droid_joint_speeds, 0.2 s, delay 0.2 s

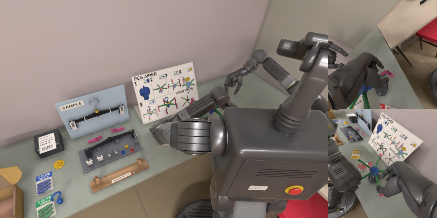R joints 70 19 -55 67 90 -87 -12, 508 -41 1046, -42 6 -91, 45 88 -16, 15, tips 15 26 125, 15 68 125, 6 43 74, -10 40 66, -21 39 59. L joints 40 21 -53 116 41 -81 9, 384 -18 951, 3 2 -100, -53 85 0, 19, tips 15 -24 124, 15 -70 125, 7 -44 75, -10 -40 66, -22 -40 59. Torso joints 370. Base. Camera -364 306 1709, 73 2 -68, 4 -100 1

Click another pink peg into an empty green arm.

[0.00, 0.00, 0.00, 0.00, 0.00, 0.00, 0.00, 0.85, 0.000, 0.000, 0.000, 0.000, 0.000, 0.000, 0.000, 0.000, 0.000, 0.000, 0.000, 0.000, 0.000, 0.000, 0.000, 0.01, 0.30, 0.33, 0.41, 0.11, -0.34, 0.43, 0.88, -0.002, 0.009, 0.000, -0.002, -0.008, 0.000, 0.000, 0.000, 0.000, 0.004, 0.000, 0.002, -0.002, -0.004, 0.004, 0.000, 0.000, 0.000, 0.00]
